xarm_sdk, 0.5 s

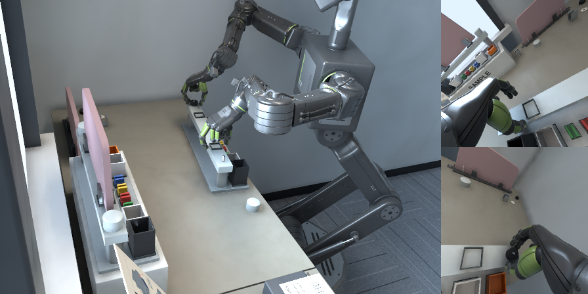R 470 -165 126, 0 0 -100, 96 -28 0, 36, tips 14 22 124, 24 72 125, 6 72 125, -10 40 64, -22 40 57. L 397 153 139, -1 0 -100, -94 -33 1, 58, tips 15 -10 125, 23 -83 126, 6 -83 126, -10 -40 66, -22 -39 59. Base. Camera 508 1351 879, -9 -84 -53, -99 4 10
right.set_servo_cartesian([470.4, -165.3, 126.2, 180.0, 0.0, 73.8])
right.set_gripper_position(317)
right.move_thumb(14.2, 21.5, 124.3)
right.move_index(24.0, 72.4, 125.4)
right.move_middle(6.3, 72.4, 125.1)
right.move_ring(-9.8, 40.4, 63.8)
right.move_little(-22.0, 40.2, 57.3)
left.set_servo_cartesian([397.3, 153.2, 139.3, 179.4, 0.2, -70.7])
left.set_gripper_position(511)
left.move_thumb(15.3, -10.2, 124.6)
left.move_index(23.3, -82.7, 125.6)
left.move_middle(6.4, -83.2, 125.5)
left.move_ring(-9.8, -40.3, 66.0)
left.move_little(-21.5, -38.8, 59.3)
base.move(0.0, 0.0, 0.0)

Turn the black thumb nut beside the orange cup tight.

right.set_servo_cartesian([470.1, -167.7, 127.1, 179.9, -0.2, 109.7])
right.set_gripper_position(243)
right.move_thumb(15.4, 25.7, 124.2)
right.move_index(23.9, 67.2, 125.3)
right.move_middle(6.1, 67.3, 125.1)
right.move_ring(-9.8, 40.3, 66.1)
right.move_little(-21.0, 39.2, 59.8)
left.set_servo_cartesian([397.0, 152.5, 139.6, 179.4, 0.2, -70.7])
left.set_gripper_position(512)
left.move_thumb(15.2, -9.9, 124.6)
left.move_index(23.1, -83.2, 125.6)
left.move_middle(6.4, -83.0, 125.5)
left.move_little(-21.5, -39.3, 59.1)
base.move(0.0, 0.1, 0.0)
